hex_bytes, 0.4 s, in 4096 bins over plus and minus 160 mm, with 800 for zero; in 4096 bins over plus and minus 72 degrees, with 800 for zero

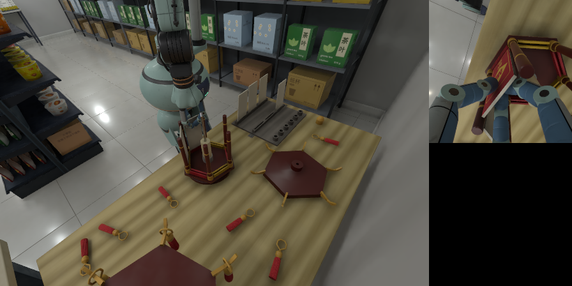R -108 406 529, -1 100 5, 64 4 -77, 4, tips 0 -12 147, 7 6 146, -7 5 146. Base. Camera 562, -5 69 72, 100 8 0

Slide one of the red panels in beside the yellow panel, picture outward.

800800800800800800E5A8007CE8068428198107C6816810800800800
